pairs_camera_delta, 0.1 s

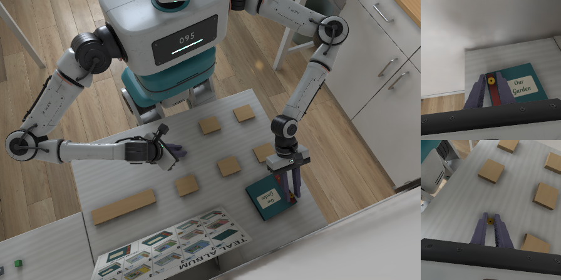R -108 40 1090, 40 3 92, 66 69 -30, 17. L 273 185 1005, 21 87 45, -93 32 -18, 28. Base. Camera 1024, 3 -42 -90

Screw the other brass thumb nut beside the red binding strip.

R: position x=+0 y=-1 z=-3 rotation rx=+0.1 ry=+0.1 rz=+0.0 grip=-10 | L: position x=+0 y=-1 z=-3 rotation rx=+0.0 ry=-0.1 rz=+0.0 | base forward=+0 left=+0 turn_left=+0.0
